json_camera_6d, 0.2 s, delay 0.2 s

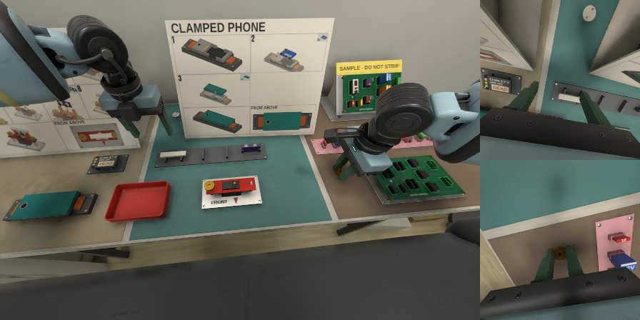R 278 32 459, 0 56 83, -9 -83 56, 22. L -240 -78 455, 0 56 83, 100 -8 5, 80. Base. Camera 410, 0 -56 -83
{"right": {"position": [0.278, 0.032, 0.459], "rotation": [-0.996, 0.076, -0.052, -0.092, -0.825, 0.557], "gripper": 0.022}, "left": {"position": [-0.240, -0.078, 0.455], "rotation": [-0.093, -0.823, 0.561, 0.996, -0.079, 0.050], "gripper": 0.080}, "base": [0.000, 0.000, 0.000]}

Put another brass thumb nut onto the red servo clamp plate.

{"right": {"position": [0.275, 0.007, 0.423], "rotation": [-0.992, 0.104, -0.070, -0.125, -0.822, 0.555], "gripper": 0.000}, "left": {"position": [-0.239, -0.078, 0.455], "rotation": [-0.093, -0.822, 0.561, 0.996, -0.079, 0.050], "gripper": 0.080}, "base": [0.000, 0.000, 0.000]}
